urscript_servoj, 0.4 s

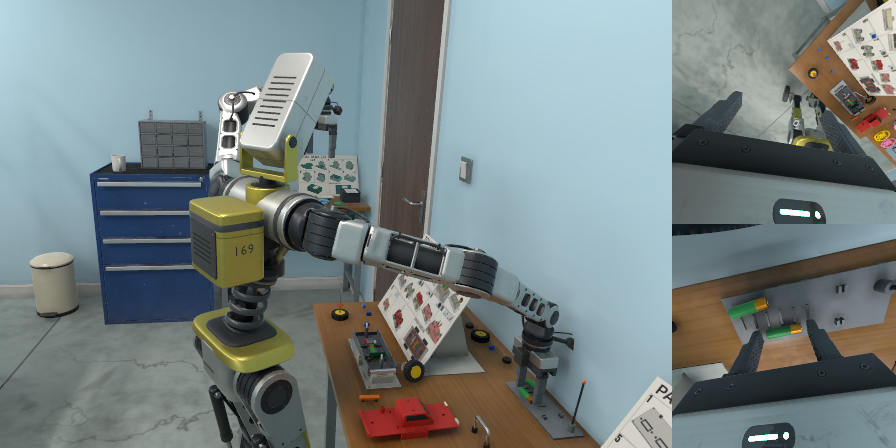R joints 76 50 -111 50 -76 60 -155, 500 -464 29, 0 0 -100, -45 -89 0, 61. L joints -23 141 40 78 134 -103 21, 421 312 519, 0 0 -100, 0 -100 0, 110. Torso joints 463. Base. Camera -521 -960 721, 60 75 -27, 79 -62 4
servoj([1.3207, 0.8653, -1.9368, 0.8729, -1.3217, 1.0401, -2.7084]) # right
rq_move(114) # right
servoj([-0.3983, 2.4561, 0.6952, 1.3668, 2.3465, -1.7912, 0.3751]) # left
rq_move(0) # left
set_torso([0.463])
set_base([0.000, 0.000, 0.0000])

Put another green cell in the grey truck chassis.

servoj([1.3132, 0.8615, -1.9349, 0.8649, -1.3193, 1.0352, -2.7125]) # right
